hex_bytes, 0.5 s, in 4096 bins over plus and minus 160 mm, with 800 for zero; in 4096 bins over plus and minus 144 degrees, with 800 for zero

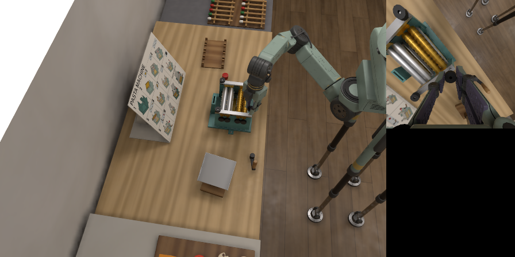R 218 1207 860, 0 100 0, 66 0 -75, 23. Base. Camera 1387, -2 85 53, 100 2 0

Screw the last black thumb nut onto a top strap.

7FD80390E800800800FF7800800800
